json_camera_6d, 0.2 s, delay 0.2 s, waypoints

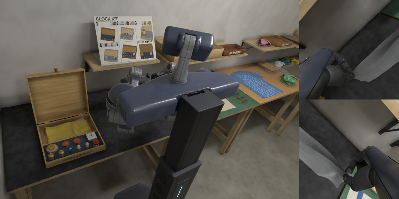R 34 -98 1514, -16 80 58, -65 -53 54, 0, tips 16 38 123, 17 55 124, 7 45 63, -10 43 56, -22 42 51. L -146 -57 1411, -16 80 59, 38 60 -71, 0, tips 15 -44 125, 16 -58 126, 7 -45 63, -10 -42 56, -22 -42 51. Base. Camera 996, 15 -79 -59
{"right": {"position": [0.034, -0.098, 1.514], "rotation": [-0.741, 0.293, -0.604, -0.652, -0.531, 0.541], "gripper": 0.000, "thumb": [0.016, 0.038, 0.123], "index": [0.017, 0.055, 0.124], "middle": [0.007, 0.045, 0.063], "ring": [-0.010, 0.043, 0.056], "little": [-0.022, 0.042, 0.051]}, "left": {"position": [-0.146, -0.057, 1.411], "rotation": [0.912, -0.112, 0.396, 0.380, 0.595, -0.708], "gripper": 0.000, "thumb": [0.015, -0.044, 0.125], "index": [0.016, -0.058, 0.126], "middle": [0.007, -0.045, 0.063], "ring": [-0.010, -0.042, 0.056], "little": [-0.022, -0.042, 0.051]}, "base": [0.000, 0.000, 0.000]}

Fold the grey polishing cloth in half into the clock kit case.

{"right": {"position": [0.024, -0.095, 1.506], "rotation": [-0.741, 0.294, -0.604, -0.652, -0.531, 0.541], "gripper": 0.000, "thumb": [0.016, 0.044, 0.121], "index": [0.017, 0.049, 0.122], "middle": [0.006, 0.045, 0.063], "ring": [-0.010, 0.043, 0.056], "little": [-0.022, 0.042, 0.051]}, "left": {"position": [-0.155, -0.054, 1.403], "rotation": [0.912, -0.111, 0.396, 0.381, 0.591, -0.711], "gripper": 0.000, "thumb": [0.016, -0.056, 0.121], "index": [0.018, -0.045, 0.122], "middle": [0.007, -0.045, 0.063], "ring": [-0.010, -0.042, 0.056], "little": [-0.021, -0.042, 0.051]}, "base": [0.000, 0.000, 0.000]}
